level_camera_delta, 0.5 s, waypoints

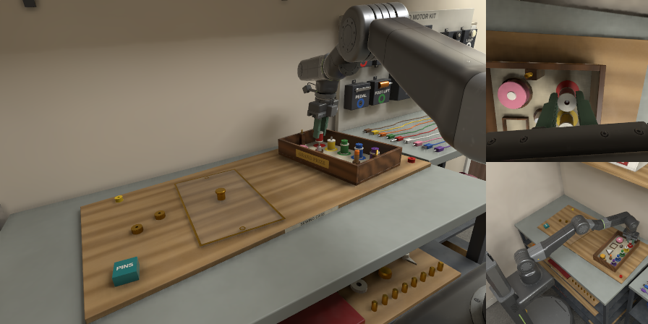R 251 312 979, -9 99 11, 79 1 62, 26. Base. Camera 381, -3 38 93, 100 9 0

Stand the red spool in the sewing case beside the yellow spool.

R500519500500500500515 B500500500
